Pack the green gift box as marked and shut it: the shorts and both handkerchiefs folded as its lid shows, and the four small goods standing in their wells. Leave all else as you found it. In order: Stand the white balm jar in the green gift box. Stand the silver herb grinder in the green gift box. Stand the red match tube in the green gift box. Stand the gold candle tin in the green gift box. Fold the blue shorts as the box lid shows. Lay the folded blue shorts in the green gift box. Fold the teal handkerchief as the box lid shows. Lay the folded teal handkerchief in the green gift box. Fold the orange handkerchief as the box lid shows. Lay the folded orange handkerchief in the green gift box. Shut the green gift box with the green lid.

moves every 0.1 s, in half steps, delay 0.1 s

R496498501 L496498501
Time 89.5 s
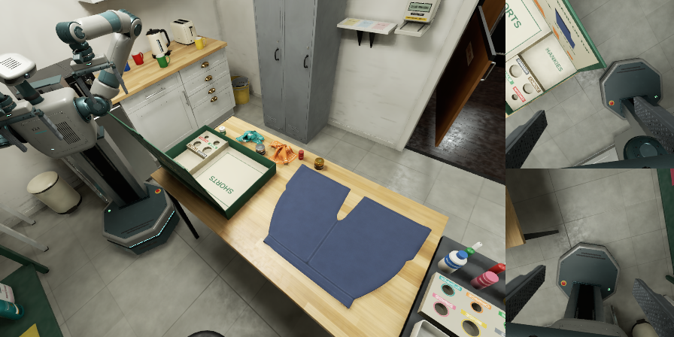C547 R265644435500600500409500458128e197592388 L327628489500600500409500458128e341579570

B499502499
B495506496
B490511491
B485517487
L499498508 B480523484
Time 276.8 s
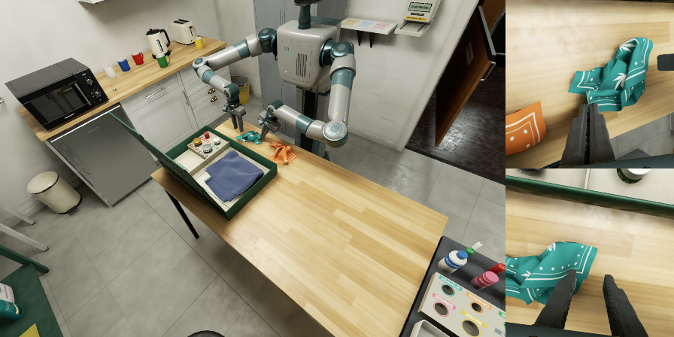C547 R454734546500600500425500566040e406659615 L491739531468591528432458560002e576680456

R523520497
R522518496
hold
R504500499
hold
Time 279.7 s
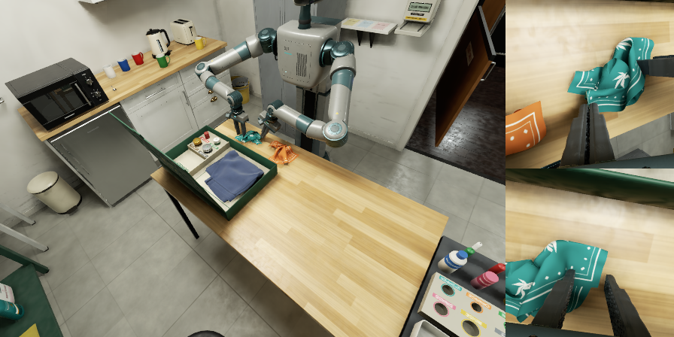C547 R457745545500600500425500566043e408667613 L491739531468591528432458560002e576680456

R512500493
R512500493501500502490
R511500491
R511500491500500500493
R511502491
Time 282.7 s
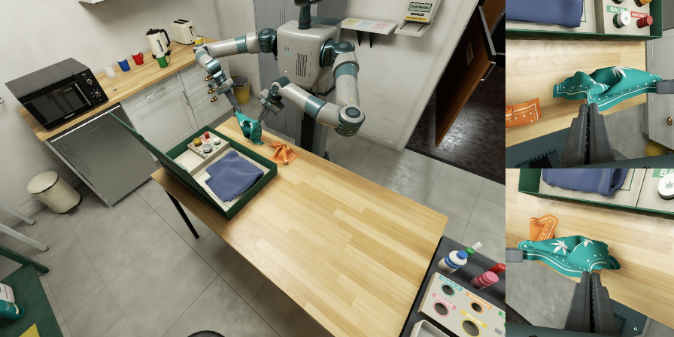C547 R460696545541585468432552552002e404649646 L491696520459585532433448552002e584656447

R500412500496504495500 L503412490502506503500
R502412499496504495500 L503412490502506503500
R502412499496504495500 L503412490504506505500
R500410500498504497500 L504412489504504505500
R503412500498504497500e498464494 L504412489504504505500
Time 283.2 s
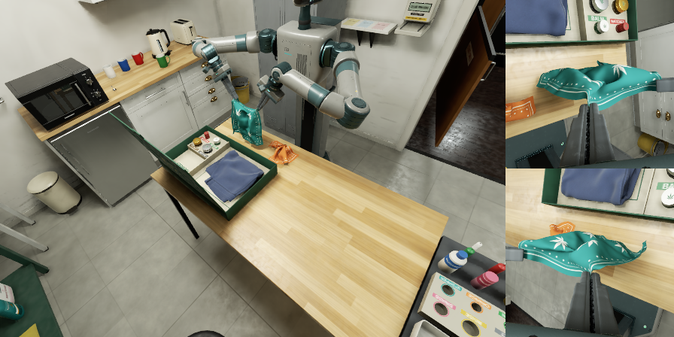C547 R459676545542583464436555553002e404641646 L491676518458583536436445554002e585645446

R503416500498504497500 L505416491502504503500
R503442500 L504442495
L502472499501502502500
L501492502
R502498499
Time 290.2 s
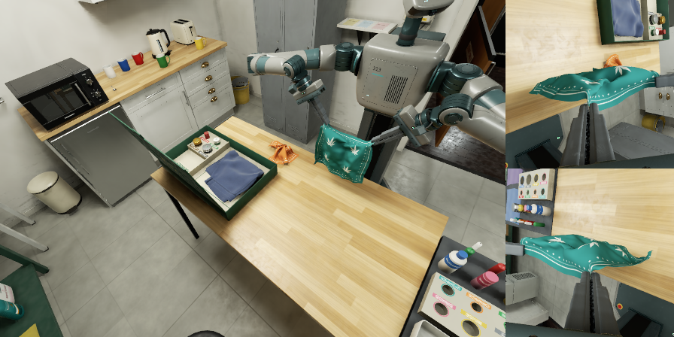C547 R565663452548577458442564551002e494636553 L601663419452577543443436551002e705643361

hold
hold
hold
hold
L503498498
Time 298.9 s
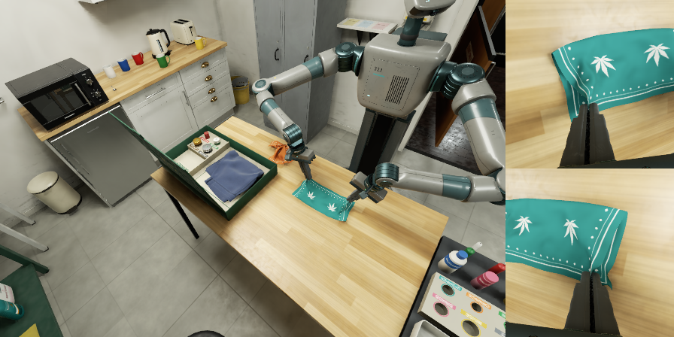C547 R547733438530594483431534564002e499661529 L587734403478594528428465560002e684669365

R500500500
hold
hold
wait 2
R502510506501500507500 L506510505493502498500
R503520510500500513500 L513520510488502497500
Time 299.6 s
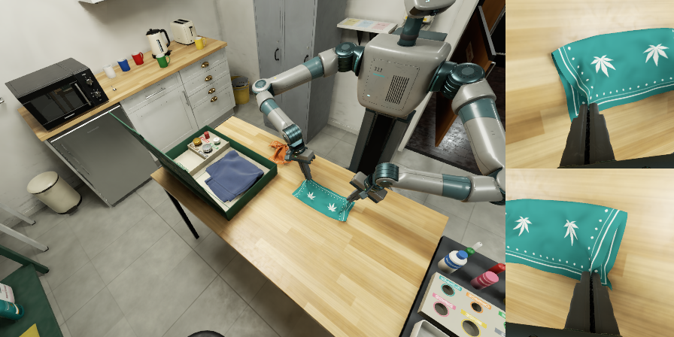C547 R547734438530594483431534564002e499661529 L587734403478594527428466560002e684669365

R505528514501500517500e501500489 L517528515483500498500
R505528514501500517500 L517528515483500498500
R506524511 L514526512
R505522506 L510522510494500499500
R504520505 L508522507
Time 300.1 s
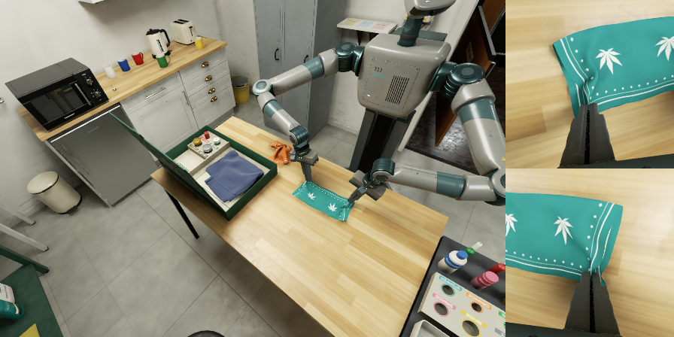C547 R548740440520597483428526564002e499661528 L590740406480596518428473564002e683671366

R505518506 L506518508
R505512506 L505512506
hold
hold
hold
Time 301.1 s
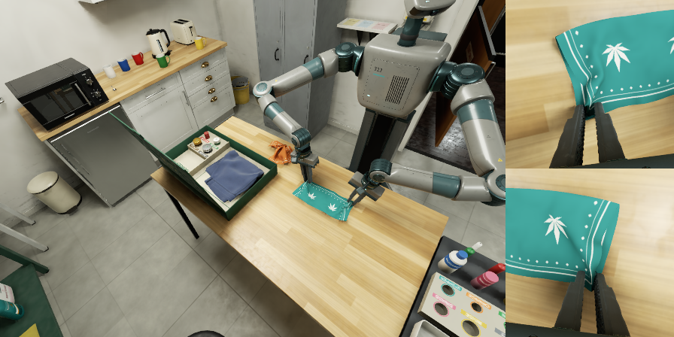C547 R547744442515598487427519565022e500663525 L591744406485598513426480565022e681672367

R495498506507500509500 L508500494491500492500
R496498505505500506500 L505500496495500494500
hold
hold
hold
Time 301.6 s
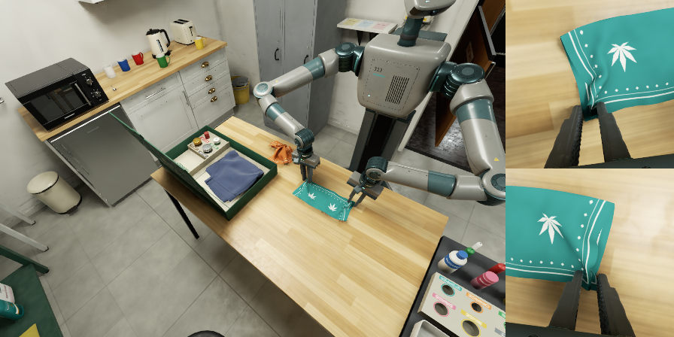C547 R546744442510599491426514566022e500662523 L592744405489599509426486565022e678671367

R501492502 L501490502
R501484502 L501482502
R501476502 L501476502
R501474502 L501474502
R501476502 L501474502
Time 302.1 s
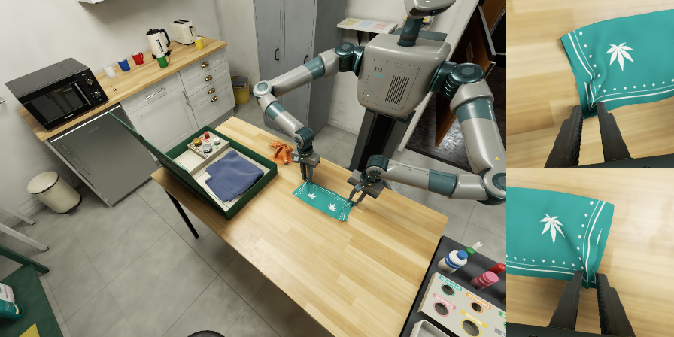C547 R546741442510599491426514566022e500661523 L592741405489599509426486565022e678670366

R501474502 L500474500500500500506
R496462495 L495464494499500498500
R491450489 L491452485498500497506
R489444486 L486442478496500495500
R489442486 L484442477496500495506
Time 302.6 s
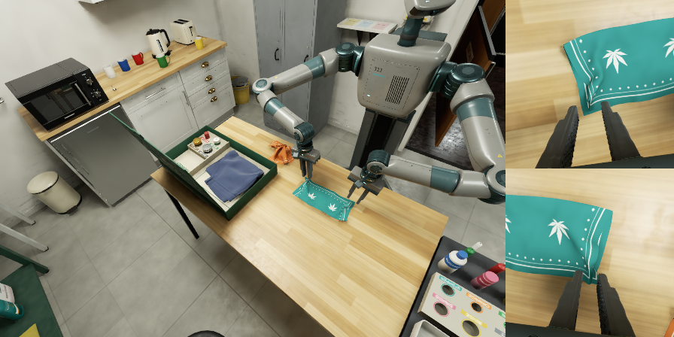C547 R545732441510599491426514566022e499655522 L591732403491599508425488565034e675664365

R488442484 L484440477496500495500
R488444484 L484444477
R493460491 L491460485496500498500
hold
hold
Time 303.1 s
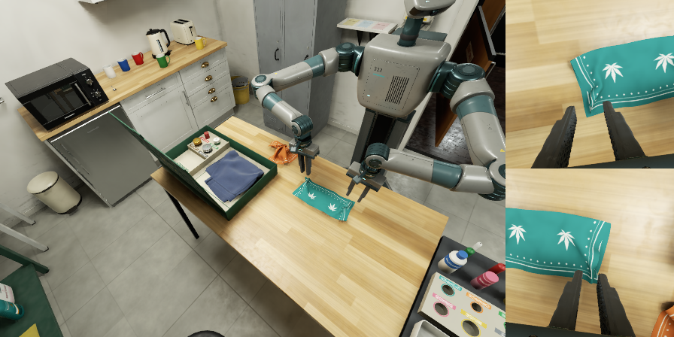C547 R542722438510599491426514566022e498650521 L588722398493600506425491566040e671658364

hold
R495522496502500503507
R490546490505500506515
R487564487508500507500
R486566485507500509507e515524463
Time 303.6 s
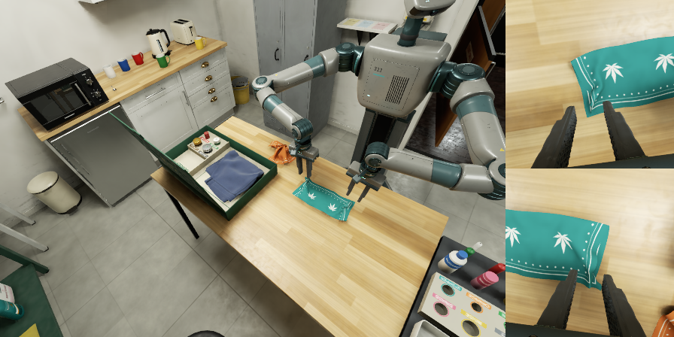C547 R541729436508599494426510566037e500653517 L588722399493600505425491566040e671658364

R487566487507500509500e516524462
R487562487506500508500
R494542492504500505500
R498520497
hold
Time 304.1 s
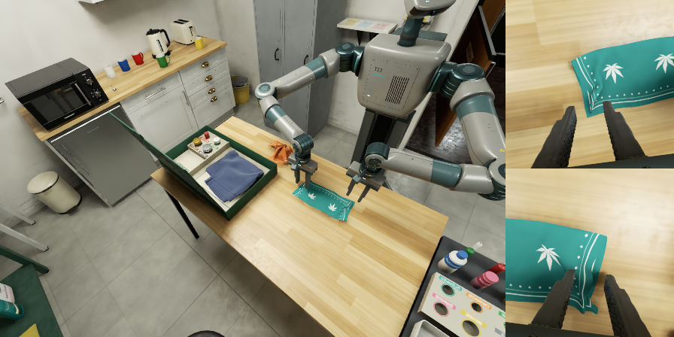C547 R538740434503600498425504566044e502657512 L588722398493600505425491566040e671658364

hold
hold
hold
R500504500
R500510500500500500503
R503516500500500500503
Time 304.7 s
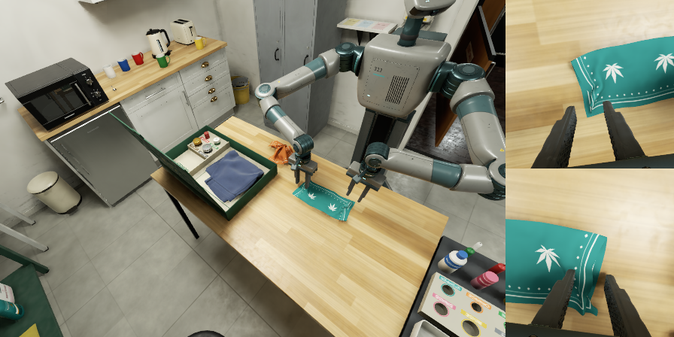C547 R538741434503600498425504566044e502658512 L588722398493600505425491566040e671658364

R503516500
R500514500
R500512500
R501510502
R501510502
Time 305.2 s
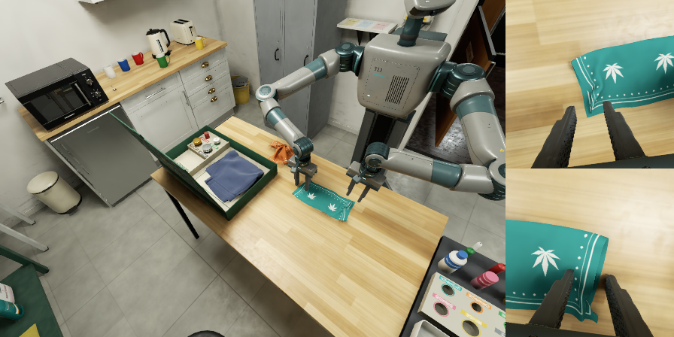C547 R538744433503600498425504566047e503660511 L588722398493600505425491566040e671658364

R501506502
hold
hold
R504504499500500500492
R508504497499500498485
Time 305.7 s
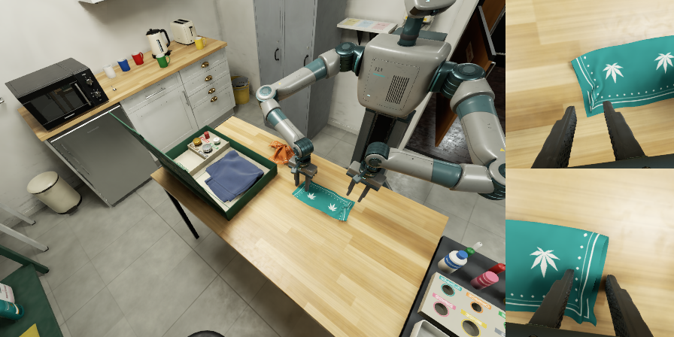C547 R538745433503600498425503566044e503660511 L588722398493600505425491566040e671658364

R511502494
R511502494499500498493
R512502493
R509502495499500498496
R510502497
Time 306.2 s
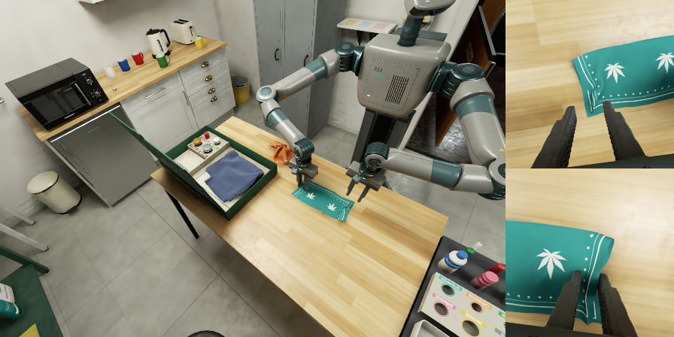C547 R539745432503600497425504567025e504660510 L588722399493600505425491566040e671658364

R507502499499500498500
R507502499
hold
hold
R509502498499500498490
R510502497499500498490
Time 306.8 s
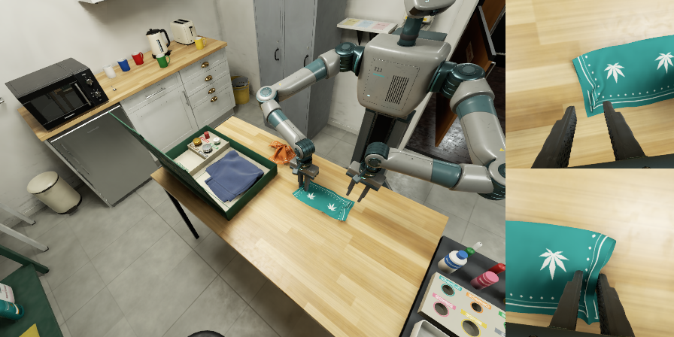C547 R540745431504600497426505567012e504661510 L588722399493600505425491566040e671658364

R511502494499500498495
R511502494499500498494
R509502495499500498495
hold
hold
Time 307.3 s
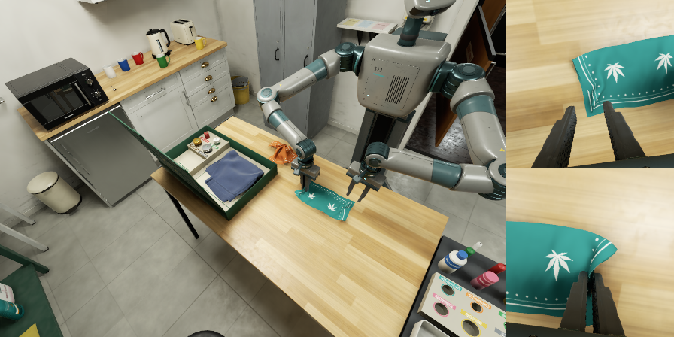C547 R542745430505600496426506567008e504661509 L588722398493600505425491566040e671658364

hold
R504502502
R504496502
R506486501498500497500
R504474499
R503468498496500495500
R504466499496500495500
R504468499496500495500
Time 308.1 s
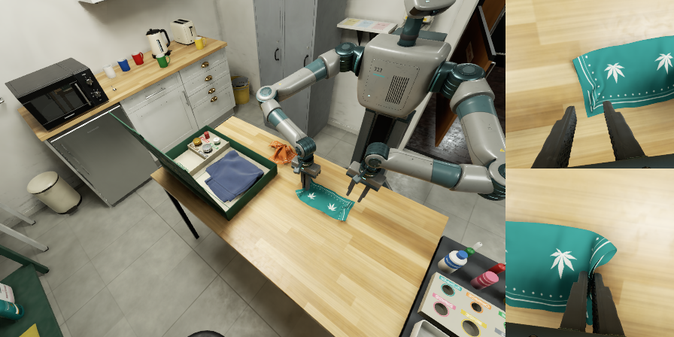C547 R543742430506600494426508566008e504660510 L588722398493600505425491566040e671658364

R504466499496500495500
R504466499496500495500
R504472499496500495500
hold
hold
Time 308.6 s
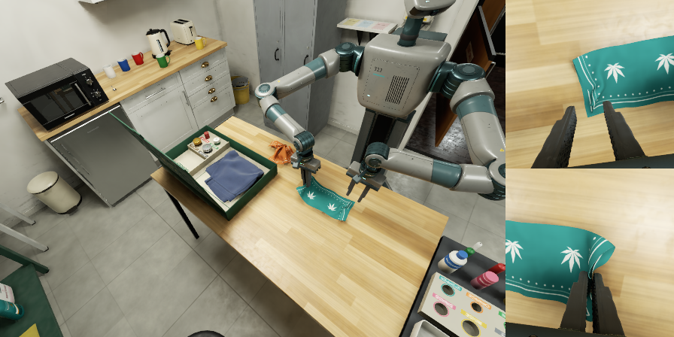C547 R543735429510599492426513566008e502657512 L588722398493600505425491566040e671658364

hold
hold
hold
hold
hold
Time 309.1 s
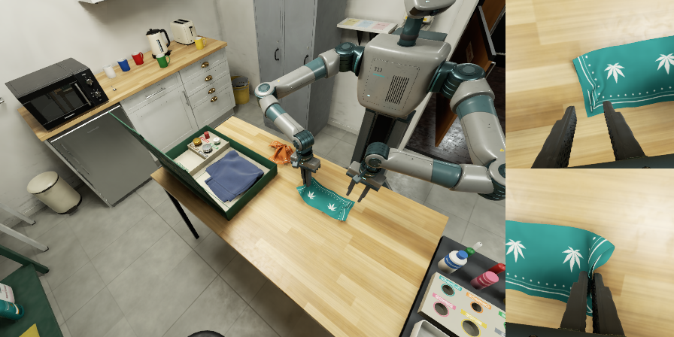C547 R543734429511599491426514566008e502657512 L588722398493600505425491566040e671658364

hold
hold
R509480495 L515480496505500506505
R516462488 L527462492510500510510
R524448482 L537448486514500515500
R527446482 L540446487515500516505e581480488
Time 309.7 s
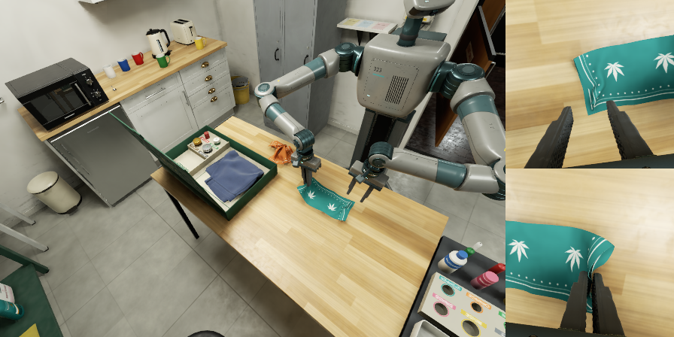C547 R545731428511599491426514566008e502655510 L590718397489599509426486565050e679656362

R525446480 L540448487513500517500
R524446482 L537448486514500515505
R524446482 L537446486514502515500
R522444483 L539446488515502516508
R519438485500500503500 L538448491517500519500
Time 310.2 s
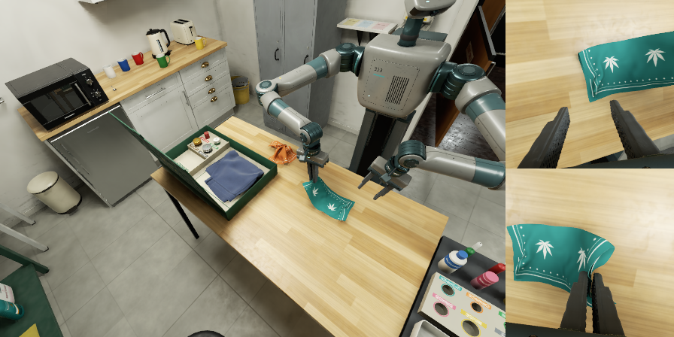C547 R550720423511599491426514566008e504650505 L598708394478596519428471563060e695653361

R514430489501500507500e510454470 L539450495520500523507
R512426493502500509500e508444474 L539452495521500524500
R511422494502500509500e511444471 L539452495522500526508
R511422494501500507500 L539450495525500526500
R512422493502500506500 L539448495525500526507
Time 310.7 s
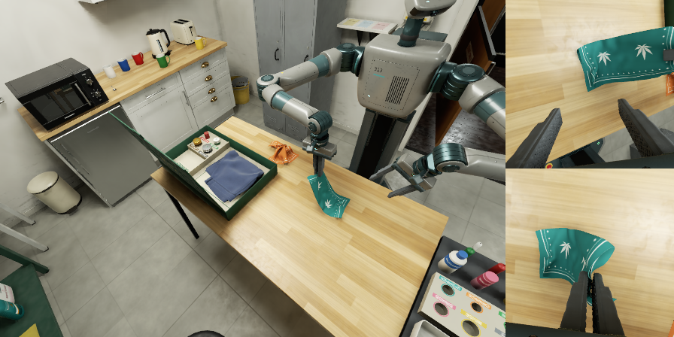C547 R553705420506599492426510566008e505639499 L607697392462587533435450558083e716652364

R509424493502500506500 L539448495522500526500
R508424497503500508500 L538450496522500526500
R500422503501500507500 L527460499520500523500
R491422512501500507500 L515470503517500519500
R483424518 L506476508515500516500
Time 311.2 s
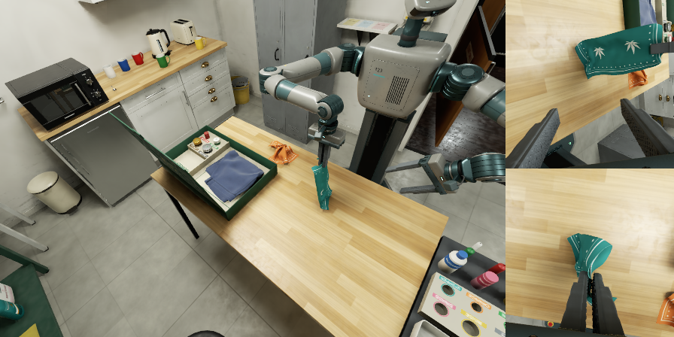C547 R555686419500600493425504566007e508626495 L616685390445569548448428546090e736652371

R480424520501500504500 L503476510514500515500
R479422519501500504500 L505478509514500515500e521500511
R482422519501500504500 L505478509512500516500e521498511
R483422518501500504500 L506478508512500516500
R483428518501500504500 L505478506514500515500
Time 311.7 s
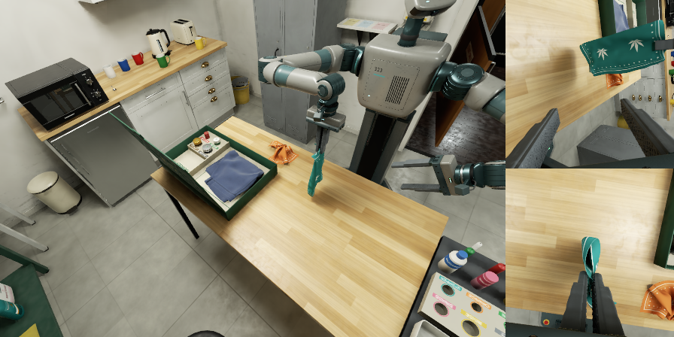C547 R551669423496600494425501566007e508615498 L617680392438556554458417537090e742651374

R490450513 L502484506510500510500
R495476509
hold
hold
R500498503
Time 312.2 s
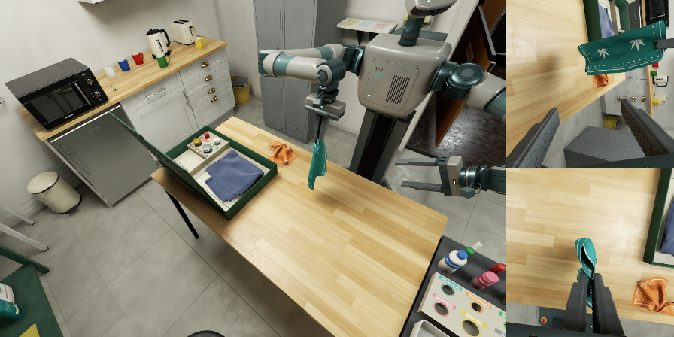C547 R549661424495600494425500566007e508612499 L617678392435550557463413533090e744652375

hold
hold
hold
L498498504
hold
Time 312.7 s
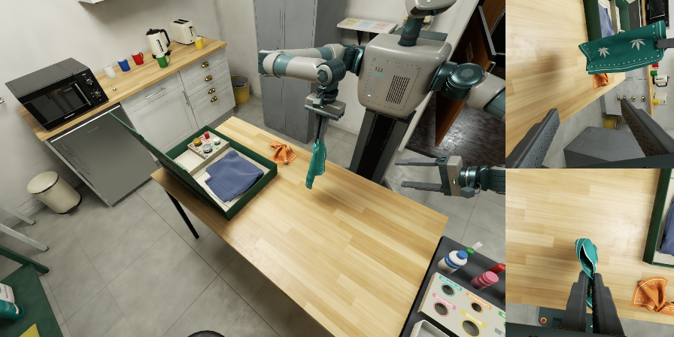C547 R549661424495600494425500566007e508611499 L617678392435550557462413533090e744652375

hold
hold
hold
hold
hold
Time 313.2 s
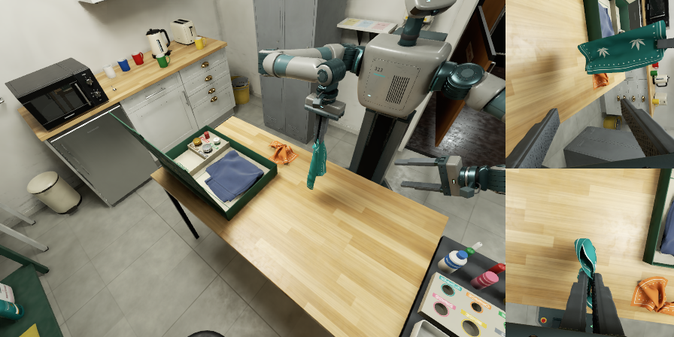C547 R549661424495600494425500566007e508611499 L617678392435550557462413533090e743652375

hold
hold
hold
hold
hold
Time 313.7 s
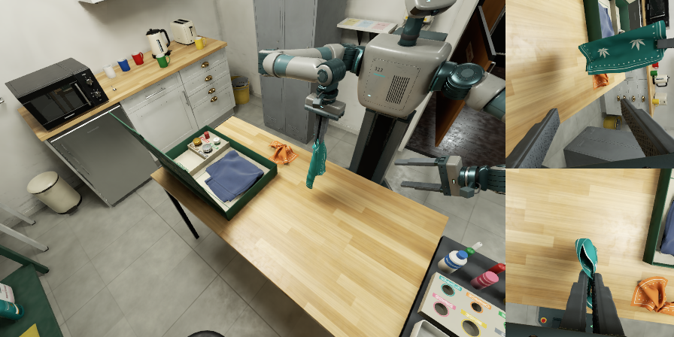C547 R549661424495600494425500566007e508611499 L617678392435550557463413533090e743652375

hold
hold
hold
hold
hold
hold
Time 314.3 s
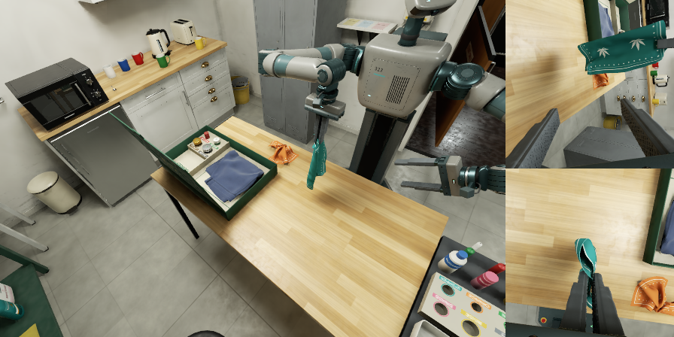C547 R549661424495600494425500566007e508611499 L617678392435550557462413533090e743652375

hold
hold
R496482508
R493464511e506464511
R490452513e508448517
R490452513e508450517
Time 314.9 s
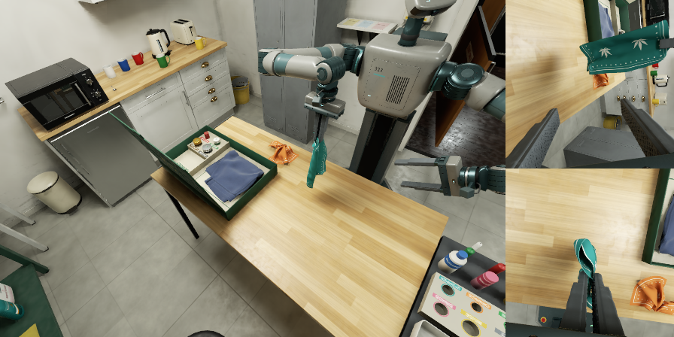C547 R548657425495600494425500566007e509606501 L617678392435550557462413533090e743652375

R495466509
hold
hold
hold
hold
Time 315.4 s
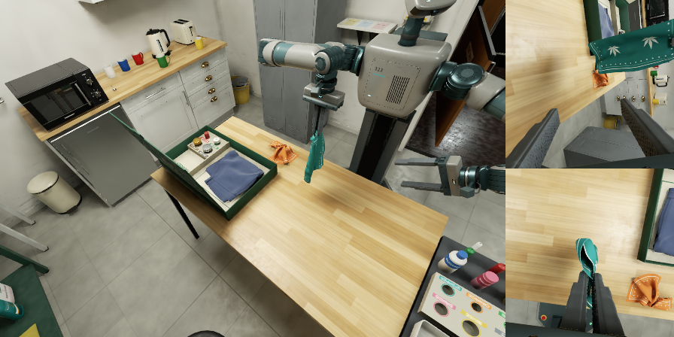C547 R547652426495600494425500566007e510603502 L617678392435550557462413533090e743652375

hold
hold
R499498506
hold
hold
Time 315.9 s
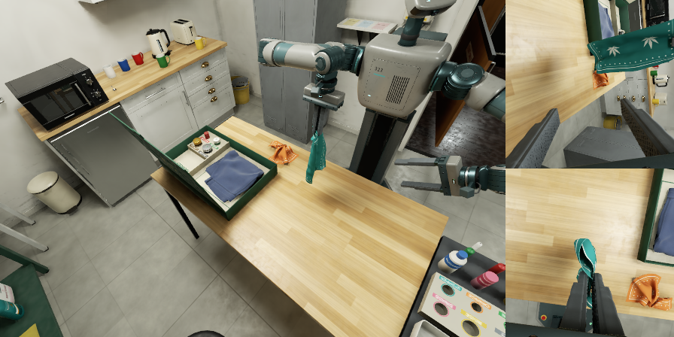C547 R547652426495600494425500566007e509603503 L617678392435550557463413533090e743652375

hold
hold
hold
B501497500
B502490500
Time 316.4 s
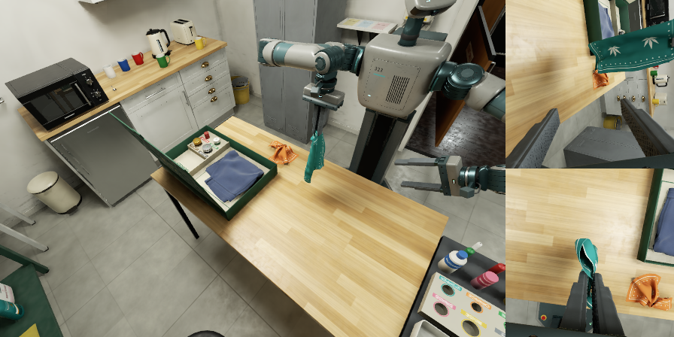C547 R547652426495600494425500566007e509603503 L617678392435550557463413533090e743652375

R496498505 B504481500
B506472500
B508463500
B509456500
B511451500
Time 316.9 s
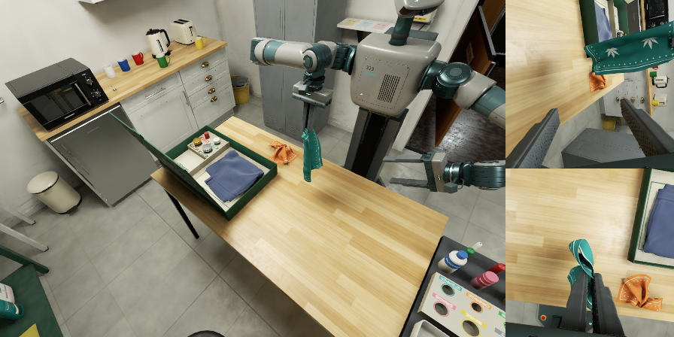C547 R536652432494600494425500566007e498603509 L607678398435550557463413533090e732652380

B512445500
B513440500
B513437500
B514435499
B514433499
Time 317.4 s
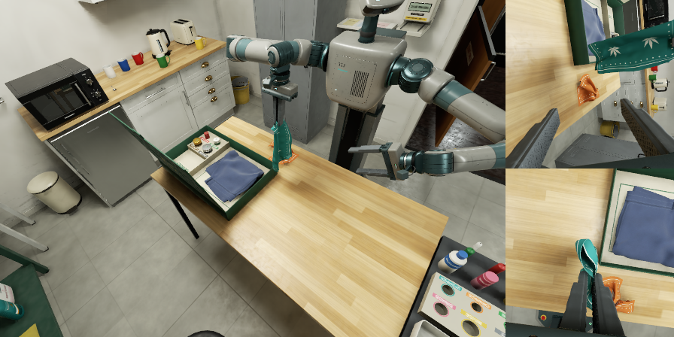C547 R505652449495600494425500566007e464603528 L575678416435550557462413533090e698652399

B514432500
B514433500
B514436499
B513439499
B512443500
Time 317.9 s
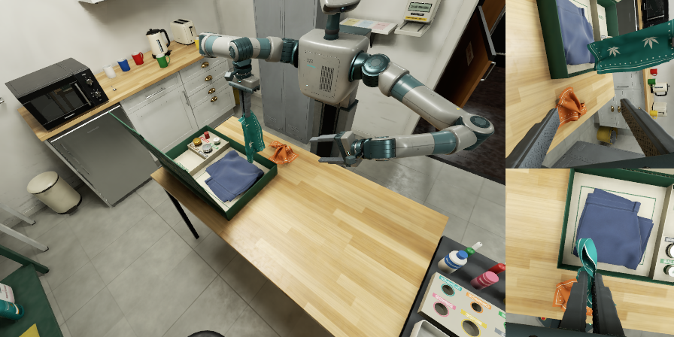C547 R475652466495600494425500566007e438602543 L546678432435550557463413533090e672652414

L502498503 B511448500
B510455500
B508462500
B507469500
R506498501500500503500 B505477500
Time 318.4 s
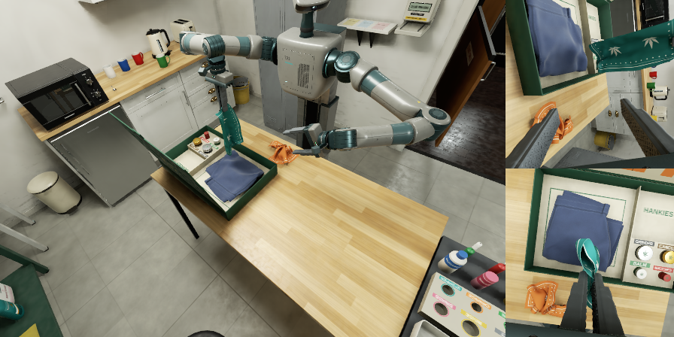C547 R451652480495600494425500566007e414602557 L521678446435550557462413533090e648652428

B503486500
hold
hold
hold
hold
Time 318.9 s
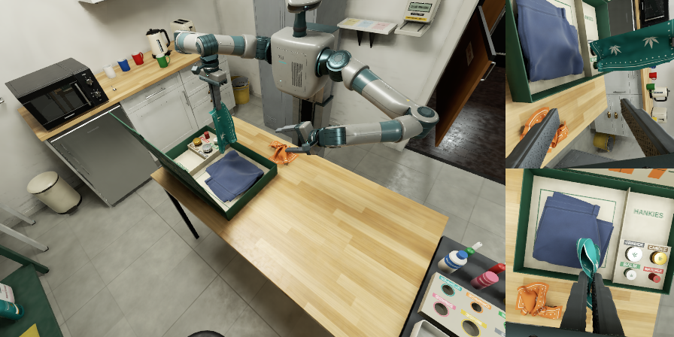C547 R445652484494600494425500566007e408602560 L515678450435550557462413533090e642652431

hold
hold
R498498504
hold
hold
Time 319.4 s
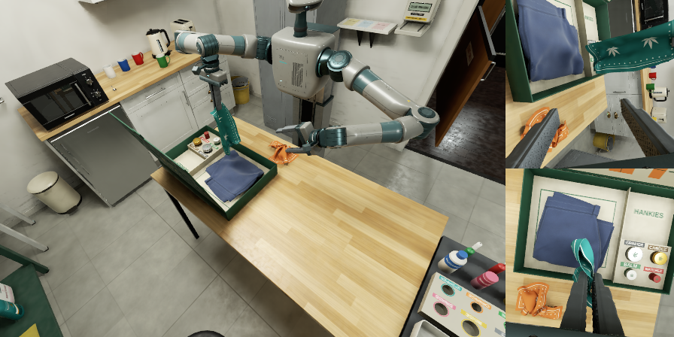C547 R445652483494600494425499566007e408602560 L515678449435550557463413533090e642652431

hold
hold
hold
hold
hold
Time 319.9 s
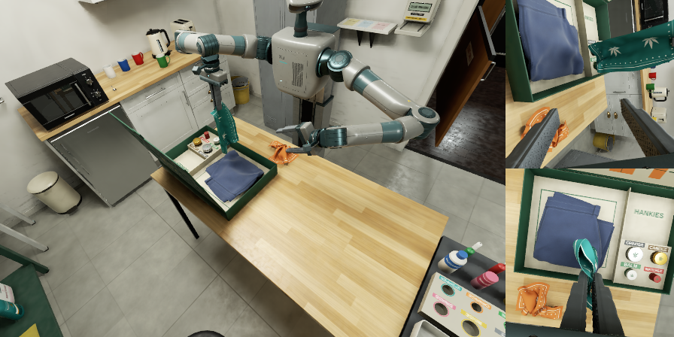C547 R446652483494600494425499566007e408602560 L516678449435550557463413533090e642652431

hold
hold
hold
hold
hold
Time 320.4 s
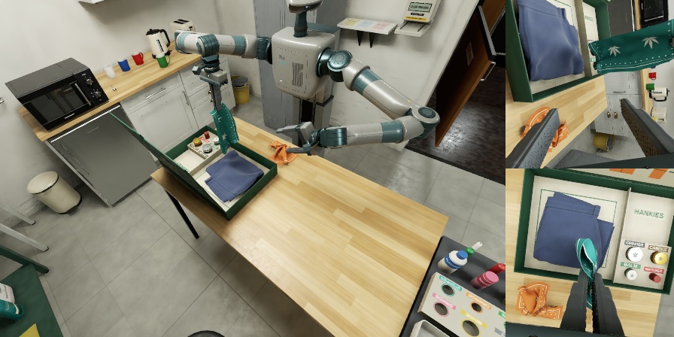C547 R446652483494600494425499566007e408602560 L516678449435550557463413533090e642652431

hold
hold
hold
hold
hold
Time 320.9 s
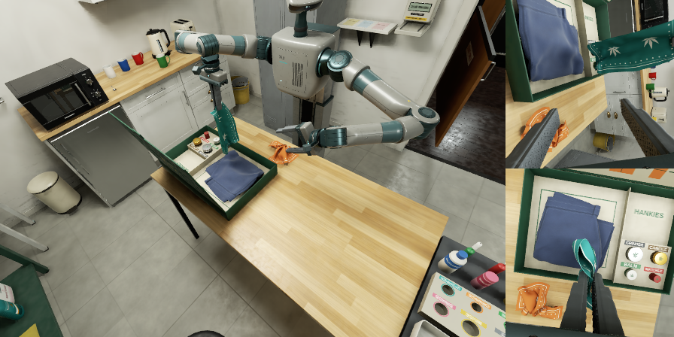C547 R446652483494600494425499566007e408602560 L516678449435550557463413533090e642652431

hold
hold
hold
hold
hold
